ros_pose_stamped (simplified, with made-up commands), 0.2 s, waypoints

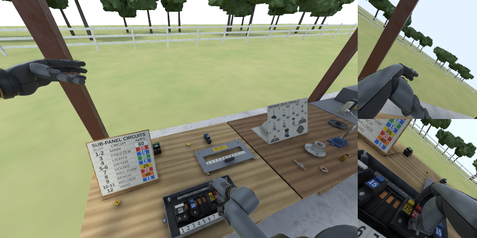R 347 -288 67, 2 0 -100, 100 1 2, 34, tips 17 20 123, 26 71 125, 6 71 124, -14 43 56. L 586 138 640, 19 -94 -27, -98 -18 -5, 96, tips 17 13 122, 29 -106 123, 6 -107 125, -18 -107 121. Base. Camera 132 -25 766, 76 -24 -61, -30 -95 0
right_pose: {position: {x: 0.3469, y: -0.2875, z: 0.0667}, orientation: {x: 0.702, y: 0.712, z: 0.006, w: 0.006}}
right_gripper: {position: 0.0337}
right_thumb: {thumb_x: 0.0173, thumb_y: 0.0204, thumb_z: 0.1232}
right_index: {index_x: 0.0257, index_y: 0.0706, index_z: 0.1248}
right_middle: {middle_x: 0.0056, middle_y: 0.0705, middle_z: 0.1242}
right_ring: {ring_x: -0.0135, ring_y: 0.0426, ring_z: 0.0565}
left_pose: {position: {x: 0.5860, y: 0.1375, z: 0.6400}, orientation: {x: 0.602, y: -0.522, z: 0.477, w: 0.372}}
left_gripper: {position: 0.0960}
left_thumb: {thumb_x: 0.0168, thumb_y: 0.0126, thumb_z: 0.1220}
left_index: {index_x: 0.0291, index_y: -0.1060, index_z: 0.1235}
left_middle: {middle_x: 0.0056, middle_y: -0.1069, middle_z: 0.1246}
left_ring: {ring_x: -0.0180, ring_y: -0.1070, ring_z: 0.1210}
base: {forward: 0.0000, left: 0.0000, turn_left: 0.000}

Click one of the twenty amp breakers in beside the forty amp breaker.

right_pose: {position: {x: 0.3468, y: -0.2884, z: 0.0687}, orientation: {x: 0.703, y: 0.711, z: 0.006, w: 0.007}}
right_gripper: {position: 0.0189}
right_thumb: {thumb_x: 0.0211, thumb_y: 0.0527, thumb_z: 0.1132}
right_index: {index_x: 0.0247, index_y: 0.0540, index_z: 0.1205}
right_middle: {middle_x: 0.0056, middle_y: 0.0564, middle_z: 0.1190}
right_ring: {ring_x: -0.0134, ring_y: 0.0427, ring_z: 0.0564}
left_pose: {position: {x: 0.5868, y: 0.1369, z: 0.6404}, orientation: {x: 0.602, y: -0.522, z: 0.477, w: 0.372}}
base: {forward: -0.0001, left: 0.0000, turn_left: 0.000}
